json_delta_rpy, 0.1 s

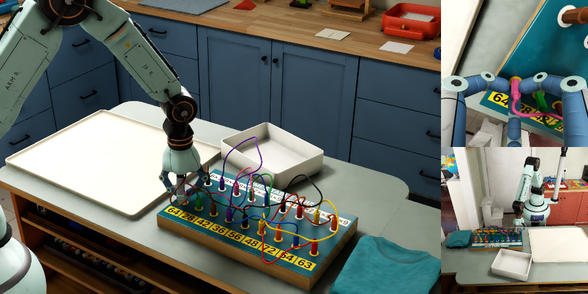R 376 -214 854, 0 1 -100, 5 -100 -1, 15, tips 0 -16 131, 13 8 130, -13 7 131. Base. Camera -552 -984 1669, 71 50 -49, 57 -82 -2

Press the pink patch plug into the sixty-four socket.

{"arm": {"position": {"x": -0.1, "y": -0.4, "z": 0.1}, "grip": 0.03, "thumb": {"thumb_x": 0.0, "thumb_y": 0.5, "thumb_z": 1.3}, "index": {"index_x": -0.4, "index_y": -0.3, "index_z": 1.2}, "middle": {"middle_x": -0.1, "middle_y": 0.5, "middle_z": 1.6}}}
